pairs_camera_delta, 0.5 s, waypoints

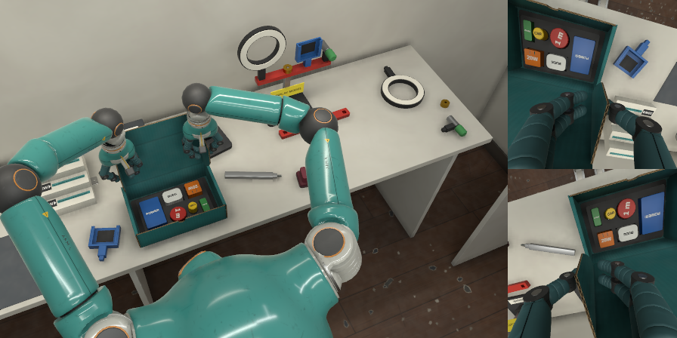R -142 -50 1421, -3 51 86, -98 15 -12, 19, tips 0 -21 145, 12 15 147, -12 15 146. L -350 14 1370, -6 51 86, -84 44 -31, 19, tips 0 20 145, 12 -15 146, -12 -15 147. Base. Camera 1307, 0 -59 -81

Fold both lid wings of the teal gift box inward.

R: position x=+14 y=-21 z=-19 rotation rx=+0.0 ry=-10.7 rz=-14.8 grip=+17 thumb thumb_x=+0 thumb_y=-7 thumb_z=-1 index index_x=+0 index_y=+9 index_z=+0 middle middle_x=+0 middle_y=+9 middle_z=+0 | L: position x=-13 y=-12 z=-25 rotation rx=+0.0 ry=+10.5 rz=+15.1 grip=+17 thumb thumb_x=+0 thumb_y=+8 thumb_z=+0 index index_x=+0 index_y=-9 index_z=+0 middle middle_x=+0 middle_y=-9 middle_z=+0 | base forward=+0 left=+0 turn_left=+0.0
